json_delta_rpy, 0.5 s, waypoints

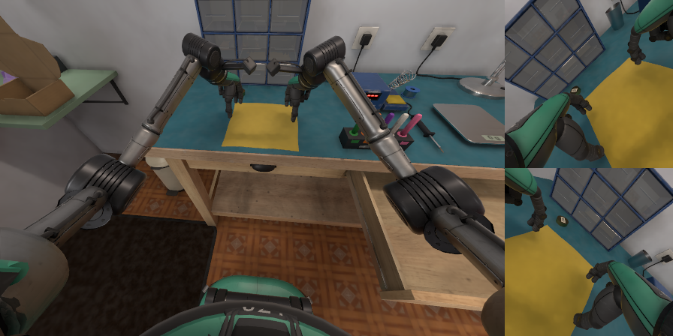R 653 -76 944, 1 0 -100, 99 12 1, 70, tips 15 4 125, 23 90 125, 6 90 125, -10 40 65, -21 39 59. L 653 118 949, 1 -1 -100, -98 18 -2, 70, tips 15 -5 125, 24 -90 125, 6 -90 125, -10 -40 65, -21 -39 59. Base. Head 5 44. Camera 142 7 1273, 61 6 -79, 9 -100 -1

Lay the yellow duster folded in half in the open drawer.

{"right": {"position": {"x": 0.0, "y": 0.0, "z": 0.7}, "grip": 0.72, "thumb": {"thumb_x": 0.0, "thumb_y": -0.2, "thumb_z": -0.2}, "index": {"index_x": 0.1, "index_y": -0.8, "index_z": -0.3}, "middle": {"middle_x": 0.1, "middle_y": -1.0, "middle_z": 0.0}, "ring": {"ring_x": 0.6, "ring_y": 0.6, "ring_z": 0.2}, "little": {"little_x": 0.2, "little_y": -0.8, "little_z": -0.4}}, "left": {"position": {"x": 3.2, "y": -1.6, "z": -2.1}, "rotation": {"roll": 0.1, "pitch": -0.8, "yaw": -0.2}, "grip": 0.74, "thumb": {"thumb_x": 0.1, "thumb_y": -0.1, "thumb_z": -0.1}, "index": {"index_x": -1.0, "index_y": 0.0, "index_z": 0.0}, "middle": {"middle_x": 0.1, "middle_y": 0.7, "middle_z": 0.0}, "ring": {"ring_x": 0.4, "ring_y": 0.1, "ring_z": 0.4}, "little": {"little_x": -0.5, "little_y": -0.2, "little_z": -0.4}}, "head": {"pan": -0.4, "tilt": 0.1}}
